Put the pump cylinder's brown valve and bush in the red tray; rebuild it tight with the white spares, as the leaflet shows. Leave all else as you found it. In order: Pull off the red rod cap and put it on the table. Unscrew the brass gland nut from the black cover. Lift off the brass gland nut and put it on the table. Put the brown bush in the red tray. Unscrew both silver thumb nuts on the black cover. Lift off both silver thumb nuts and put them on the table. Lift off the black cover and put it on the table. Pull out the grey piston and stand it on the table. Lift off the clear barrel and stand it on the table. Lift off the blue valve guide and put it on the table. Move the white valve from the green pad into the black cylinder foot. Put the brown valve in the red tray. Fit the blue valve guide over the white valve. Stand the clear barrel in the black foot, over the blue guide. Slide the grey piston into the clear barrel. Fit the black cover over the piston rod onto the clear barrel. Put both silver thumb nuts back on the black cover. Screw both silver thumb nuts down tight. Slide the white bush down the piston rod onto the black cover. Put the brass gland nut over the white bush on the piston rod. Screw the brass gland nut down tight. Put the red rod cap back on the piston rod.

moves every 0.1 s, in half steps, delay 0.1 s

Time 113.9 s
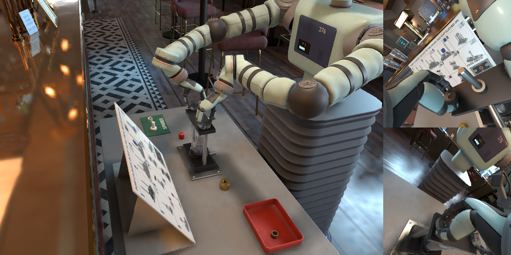C535 R505635482500600499600500497022t514522604i520556606m506557605e525583537 L515635453500600500577500564022t514478604i520443605m505444605e572585404

Rt500505499i500497499m500498499 Lt500497500i500502500m500502500
R503498501500502500500t500499500i500501500m500501500 Lt501500500i500499500m500500499
R503496501500504500500m500501500 L503498501500502500500t501501500i500499500m500499500
R504496502500510500500t500498500i499502500m500502500 L503498501500512500500t501501500i500498500m500498500
R504498502500546500500t500498500i499502500m500502500 L503498501500548500500t501502500i500497500m500498500
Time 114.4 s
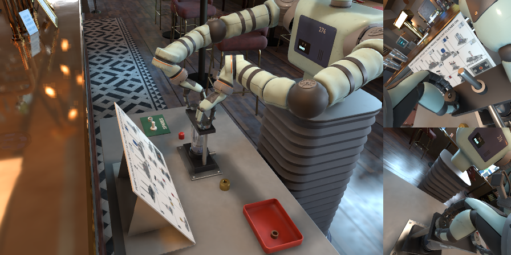C535 R505635482500600500600500495025t515520605i521558606m506559605e525583537 L515635453500600501577500564026t514480605i521442605m505442605e572585404

R503498501500584500500t500494500i499507500m500505500 L503498501500584500500t500505500i500494500m500494500
R503496501500600500500t499494500m500505500e492512600 L503496501500600500500t499505500
R504496502500602500500t499496500i500504499 L503496501500602500500
R502496503497604499500 L503496501501604502500
R501496502497604499500t499500500 L503496501503604501500
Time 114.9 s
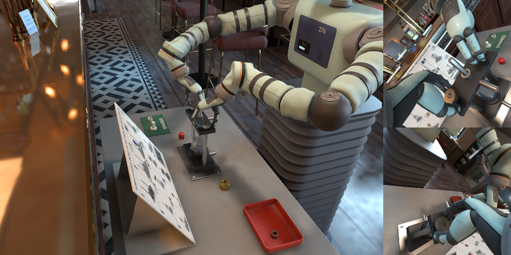C535 R505635482499600501572502430037t514514605i520565606m506564605e523586559 L515636453501600499600499496036t514485605i521436606m505436606e582586392

R501498502497604499500 L502496499503604501500m501499500
R501498502497604499500 L501496497503602501500
R503496501497602499500 L499496498503602501500
R505496501498602501500 L500496500502604499500
R504496500498602501500 L501496502502604499500
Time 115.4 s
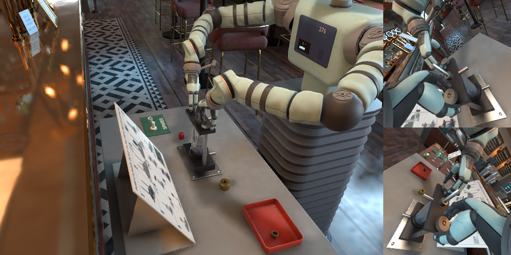C535 R505636482501600501481501402038t513514605i520565605m506565605e524580576 L515636453500600499552499415038t513486605i521436606m506435606e584584390

R502496499498604501500 L502496503502604499500
R502496499499604503500 L502496503502604499500
R502496499499604503500 L502496503500602500500
R502496499501604502500 L503496501500602500500
R502494499501596502500 L503496501497596499500
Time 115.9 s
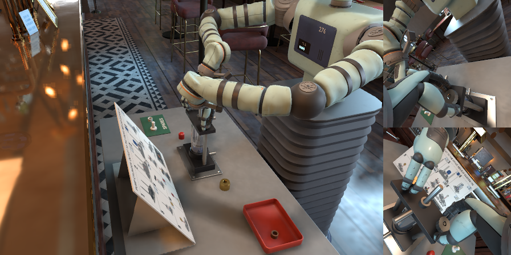C535 R505636482501600499408501462038t513514605i520565605m506565605e522582566 L514636453500600500458500409038t513486605i521436606m506435606e570586408

R503496501502558503500 L504496502497560499500
R504496500504520502500 L504496502497522499500
hold
R503496501
Rt500503500i500498500m500497500 Lt500497500i499503500m500504500
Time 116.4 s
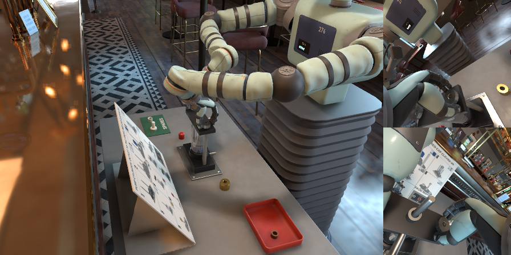C535 R505635482500600500400500507038t513514605i520565605m506565605e522581555 L514635453500600500421500438038t513486605i521436606m506435606e563583421

Rt500505500i500496500m500495500 Lt500495500i499506500m500506500
Rt500505500i500496500m500495500 Lt499495500m500506500
Rt500505500i500496500m500495500 Lt499495500i500506500m500506500
Rt500505500i500496500m500495500 Lt500495500i500506500m500506500
R503498501500498500500t500502500i500496500m500495500 L504496500500498500500t500498500i500506500m500506500
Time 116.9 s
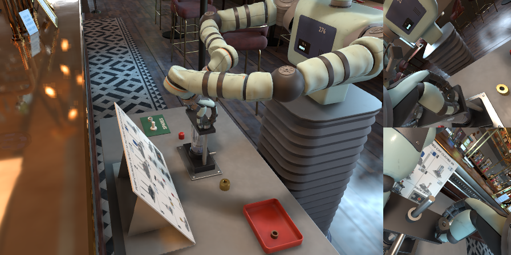C535 R505635482500600500400500506028t513519605i520561605m506559605e522581555 L514635453500600500422500438027t513481605i520441606m506441606e563583421

R503498501t500499500i500496501m500499500 Lt500495499i500502499m500503499
Ri500496500m500500499 L503498501501498502500t501487497i499504498m499505497
R503498501500498500500t500505499i500499500m500497499 Lt502480494i499507497m499508496
R504498500500496500500t500512497i499496498m499493498 L503496498500496500500t502480494i499509498m499509496
R504496500500490500500t501516496i499495498m499492498 L504496500500490500500t502480494i499510497m500510496
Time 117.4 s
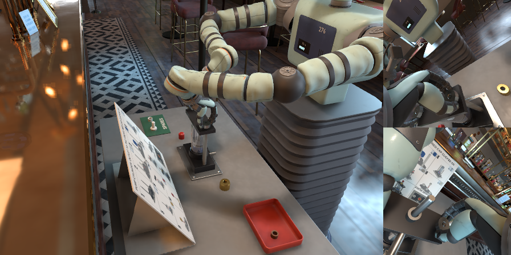C535 R505635482500600500400500505026t513519605i520557606m506558605e522581555 L514636453500600500422500437023t513479605i520444605m505444605e563583420

R503496501498468501500i499494498 L503496501500468500500t501481494
R503496501498446501500t500513497 L503496501500446500500
R503494501500434500500t500514496m500492497 L504496500500434500500
R503494501500432500500t500516496i499493498m500491497e504496554 L504494500500432500500
R503494501498432501500t500518495i499492498m500490496 L504494500500432500500e535504442
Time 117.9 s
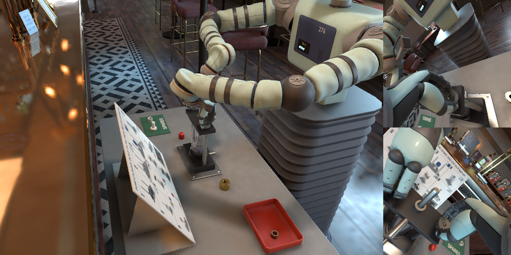C535 R505635482500600500405500469023t514521604i520557605m505557605e522583564 L514635453500600499450499413022t513479604i520444605m505444605e568586410

R503494501498432501500i499491498 L503496501501432502500
R503494501500430500500 L503496501501432502500
R503494501500432500500 L503496498503432501500
R501494502499432498500 L503496498503432501500
R501494502499432498500 L503496501502432499500
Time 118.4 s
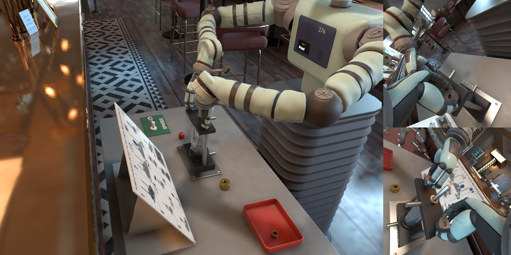C535 R505635482500600501443500418022t513522604i520556605m504557605e523581575 L514635453500600499513499401022t512479604i520444605m505444605e579586396

R500494500498432501500 L503496501500430500500
R500496500498432501500 L503496501501432502500
R503496501499432498500 L503496501501432502500
R503496501499432498500 L503496501500432500500
R500496500500432500500 L503496501500432500500
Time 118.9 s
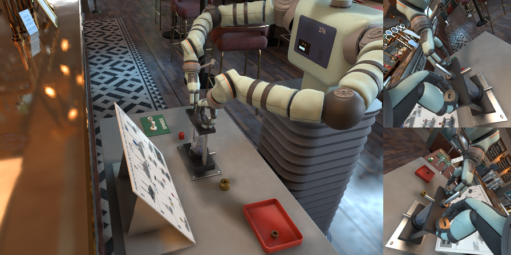C535 R505635482500600500505500400022t513522604i520556605m505557605e523580575 L514635453501600500571499429022t512479604i520444605m505444605e585581388

R502496499500432500500 L503496501500432500500
R503496501500432500500 L503494501500432500500
R503496501501438502500 L503494501501438502500
R503496501501462502500 L503496501499462503500
R503496501 L503498501498486501500
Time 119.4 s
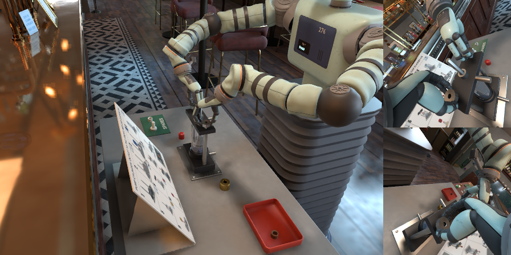C535 R505635482500600499563499423022t513522604i520556605m505557605e522585563 L514634453500600501599500485022t512479604i520444605m505444605e583581390

R503496501
Rt500512496i499495498m501492497
R503494501 L503492501
R503478501t500513497 L503476501
R502460503 L503458498
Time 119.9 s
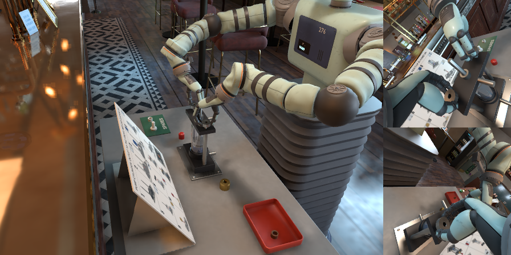C535 R505634482500600499568500426023t512521604i520556605m505557605e522584561 L514634453500600500600500491022t512479604i520444605m505444605e582581391

R503452512500508500500 L502454487500502500500
R504456523500520500500 L500462472500504500500
R505486536500526500500t501515496 L497496455499504498500
R506518550500528500500t502517496i499494499m499491497 L494534443499504498500
R505538560502530499500t502519495i499493499 L494560434500506500500
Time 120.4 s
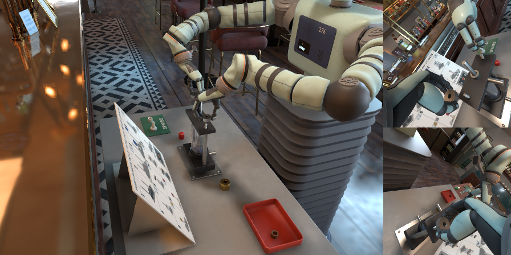C535 R505626487499600500558500418023t512521604i520556605m506557605e522580570 L514627447501600500599499489022t512479604i520444605m505444605e585576387

R506550566501532497500t502519494i499493498m499490496 L493572430501506502500
R508560565499534498500i499492498m500489496 L495584440500506500500
R508568560500534500500 L498594457498506501500
R505580548500532500500e528528544 L499602475499504503500
R504592535500530500500 L501606490501504502500
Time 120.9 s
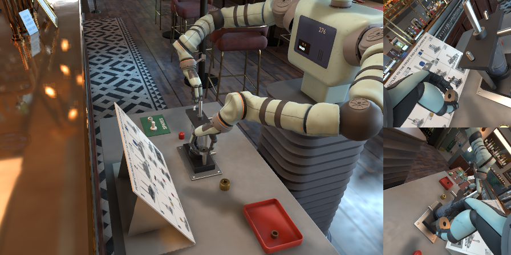C535 R506641504500600500529500404022t512522604i520556605m505557605e530586590 L512649430501600500599499483022t512479604i520444605m505444605e593587384

R503598521500526500500 L502608499
R502598508500522500500 L503604501498502501500
R503600501501520502500 L503590501498502501500
R503596501501518502500 L502570503
R503580501499516503500 L502544503
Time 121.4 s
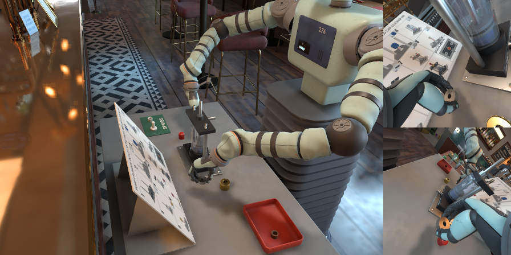C535 R507669509501600500506500400022t512522604i520556605m505557605e535599592 L512678428501600500598499480022t512479604i520444605m505444605e593603391

R502560499499512503500 L504522502t503481494
R502538499 L504508502
R503520498 L501500502
R502506499500500500500
R502500499 L502496499500502500500
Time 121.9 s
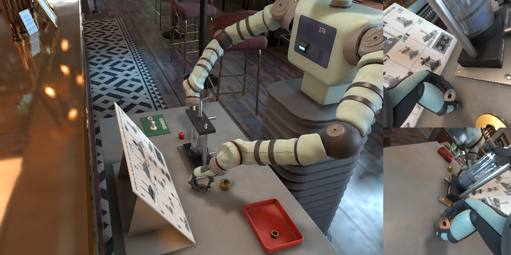C535 R507684509500600500497500400022t512522604i520556605m505557605e539608588 L512685429501600500598499480022t514479604i520444605m505444605e593607394

hold
hold
Rt502514497i499494499m500491497
Rt501505499i500498499m500497499 L501496502
Rt500499500i500501500m500501500
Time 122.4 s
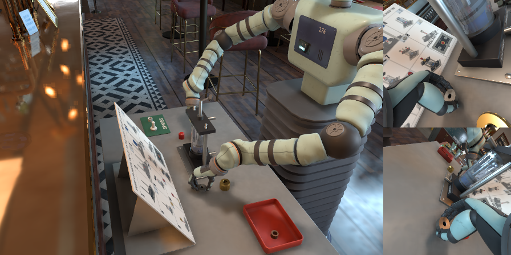C535 R507685509500600500497500400023t513521604i520556605m505557605e539608588 L512685429501600500598499479022t514479604i520444605m505444605e593607394

hold
Rt500499500i500502500m500502500
Rt500498500i500503500m500502500
Rt500495500i500506500m500506500
Rt500493500i500507500m500507500 Lt500481494i498510497
hold
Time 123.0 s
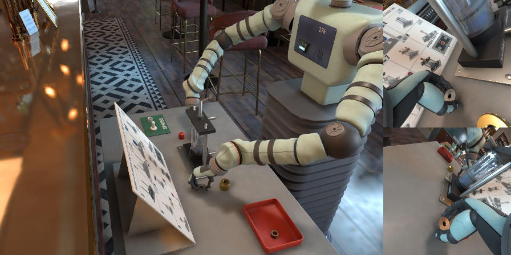C535 R507685509500600500497500400030t513518605i520560605m505561606e539608588 L512685429501600500598499479022t514479604i520444605m505444605e593607394

Rt500497500
hold
hold
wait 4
R503494501
R503474501501502502500
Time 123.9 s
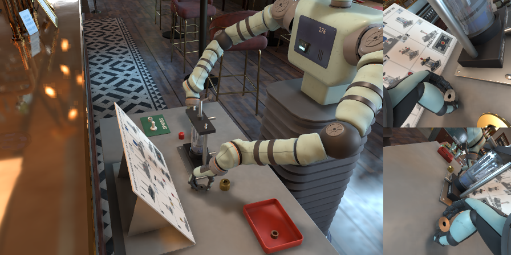C535 R507685509500600500497500400041t513512605i520566605m505566606e539608588 L512685429501600500598499479022t512479604i520444605m505444605e593607394

R503450501501504502500
R503424501500512500500
R502404499499522498500
R502394499499524498500
R503390501500526500500
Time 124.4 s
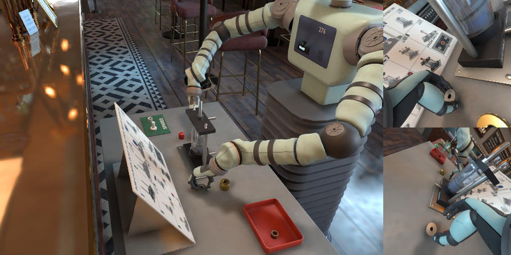C535 R507669509500600500487500401041t513512605i520566605m505566606e537599594 L512685429501600500598499479022t512479604i520444605m505444605e593607394

R503388498500528500500
R504390491499528498500
R504398472499534498500
R506406450499542498500
R507422429499548498500
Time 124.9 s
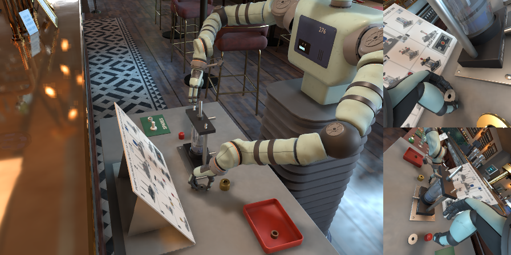C535 R507640506499600500460500408041t513512605i520566605m505566606e534584598 L512685429501600500598499479022t512479604i520444605m505444605e593607394

R508438412500552500500
R508452400500554500500
R509462397500554500500
R510476403500552500500
R510494415500550500500
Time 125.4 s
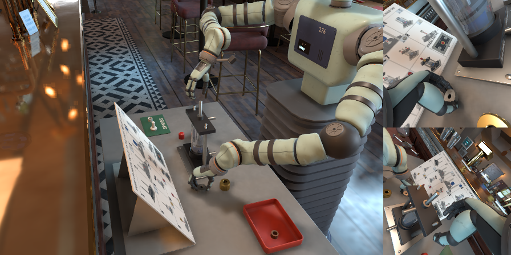C535 R508624482500600500422500438041t513512605i520566605m505566606e523580572 L512685429501600500598499479022t512479604i520444605m505444605e593607394

R508528439500542500500
R506556466498534501500
R505558488498520501500 L502496503
R504544500
R502526503500502500500
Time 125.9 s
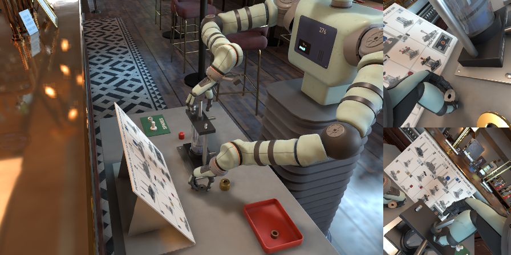C535 R510632467500600500405500468041t513512605i520566605m505566606e522584550 L512685429501600500598499479022t512479604i520444605m505444605e593607394

R502512503
hold
hold
R501498502
hold
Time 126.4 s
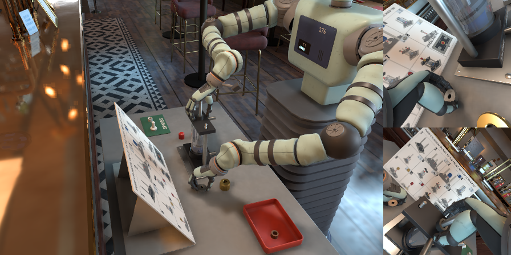C535 R510636467500600500405500469041t513512605i520566605m505566606e523586549 L512685429501600500598499479022t512479604i520444605m505444605e593607394

hold
hold
hold
R502496503
R503496505
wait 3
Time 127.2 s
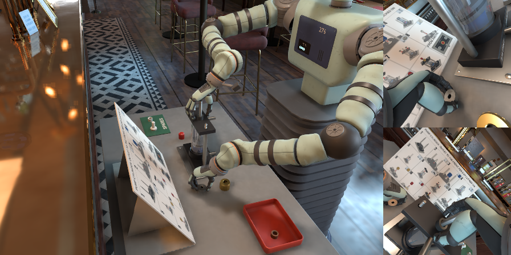C535 R510636468500600500405500469041t513512605i520566605m505566606e523586550 L512685429501600500598499479022t512479604i520444605m505444605e593607394

Rt500506500i500495500m500494500 Lt501490498i499505499m500505499
Lt500501500i500501500m500501500
Rt500506500i500495500m500494500 Li500499500m500499500
Rt500505500i500495500m500494500 Lt500501500i500498500m500498500
Rt500504500i500495500m500494500 Lt500501500i500497500m500497500
Rt500504500i500495500m500494500 Lt500502500i500497500m500497500
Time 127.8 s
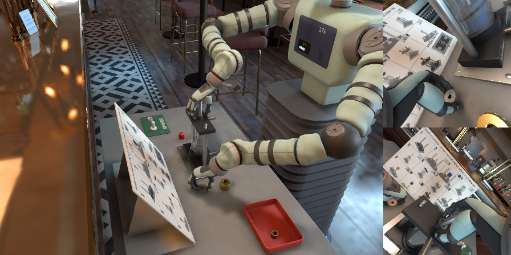C535 R510636468500600500405500469028t513519605i520560605m505559606e523586550 L512685429501600500598499479026t512481605i520443605m505442606e593607394

Rt500505500i500495500m500494500 Lt500507500i500492500m500492500
Rt500505500i500495500m500494500 Lt500506500i500494500
Rt500502500i500497500m500499499 Li500495500
Rt500506498i499498499m500496498
Rt501512496i499495498m500494497
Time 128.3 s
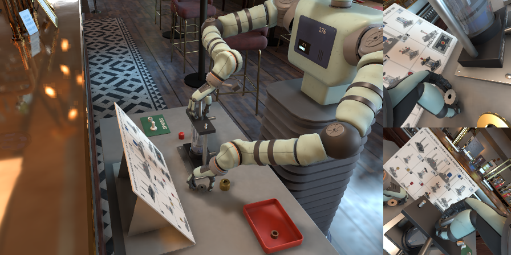C535 R510636468500600500405500469018t513523605i521554606m505553606e523586550 L512685429501600500598499479041t512487605i520434605m506434606e593607394

Rt502517494i498493497m499491496
Rt502515495
Rt502515496i499492498
Ri499491498m500492497
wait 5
L501496502
hold
hold
R503476501e496482498
R503456501 L503494501
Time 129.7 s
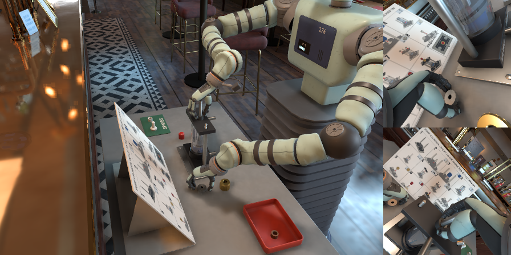C535 R510636468500600500405500469015t513525604i520554605m505551605e523586550 L512685429501600500598499479041t512488605i520434605m506434606e593607394

R503446501 L504474502
R503442501 L502450503500498500500
R503442501 L501426502500496500500e499460475
R501444502 L503408501500494500500e500452472
R501444502 L502396503500492500500e500446472
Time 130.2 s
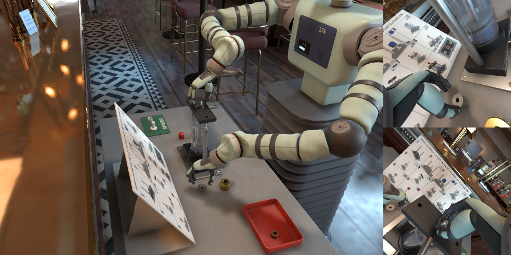C535 R510623468500600500405500469015t513525604i520554605m505551605e521578550 L512675429500600500598500481041t512488605i520434605m506433606e593602390

R502442503 L500390504500492500500
R501438506 L502390511500492500500
R499434514 L502392522502492499500
R495448538 L500398539501490497500
R489470564 L499404554499488498500
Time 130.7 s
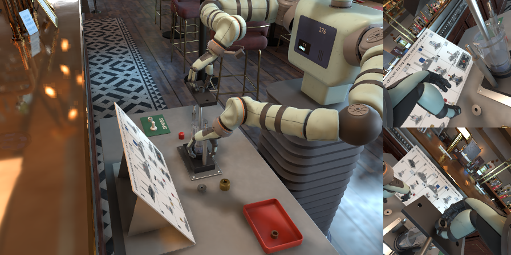C535 R510608469500600500405500469015t513525604i520554605m505551605e521567551 L512647431500600501599500488041t512488605i520434605m506433606e593587384

R485500581 L498414571500486500500
R483524589 L498422583500486500500
R481536595 L497428585499486498500
R482538596 L499432584499486498500
R484540595 L500436579500486500500
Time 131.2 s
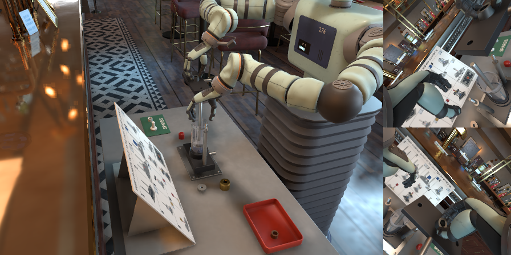C535 R505610490500600500405499469015t513525604i520554605m505551605e522569573 L511624450500600500600500502041t512488605i520434605m506433606e581577391

R484540595t501515495i498491497m500494498 L500448572500488500500
R484538595 L501480557500490500500
R483538593 L500512539500490500500
R484542591502502499500 L502530520
R483548586 L502538503500498500500
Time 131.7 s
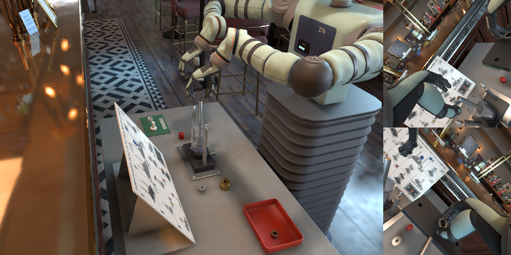C535 R500622517500600500405500469015t513525604i520554605m505551606e533574598 L510616467501600500599499513041t512488605i520434605m506433606e569571404

R486560575 L503540498
R488574563 L503536498
R494588541 L503520498
R497596523 L503508498
R501600509
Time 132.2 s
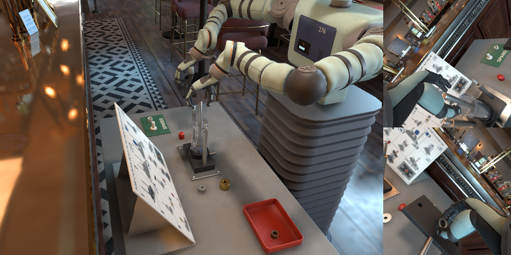C535 R495642536501600500405501470015t513525604i520554605m505551606e543579611 L510626468501600500599499514041t512488605i520434605m506433606e569577405

R503602501
R503600498 L503498498
R503598498 Le498494501
R504582495
R504562495
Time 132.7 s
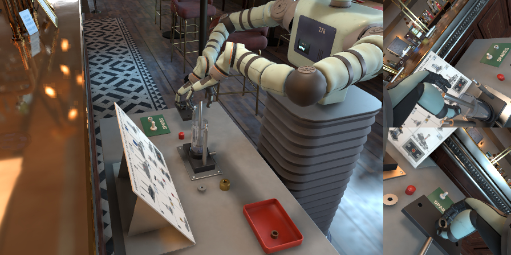C535 R495671538501600500405501470015t513525604i520554605m505551606e546597607 L510627468501600500599499514041t512488605i520434605m506433606e569577405

R502538496
R503520498
R502506496
hold
hold
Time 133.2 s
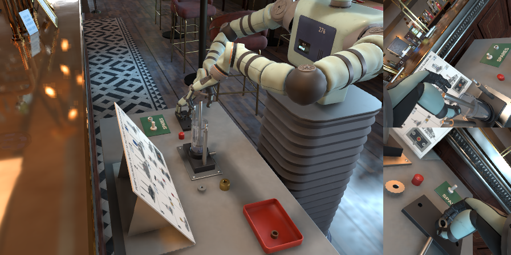C535 R495681537500600500405500470015t513524604i520554605m505551606e547604604 L510627468501600500599499514041t512488605i520434605m506433606e569576405

hold
hold
hold
Rt500515495 L502498496
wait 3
R503498501t500508498i499496499m500497499 L502496496t500493500i500505500m500506499
Rt501500500i500500501m500499500 L504496495
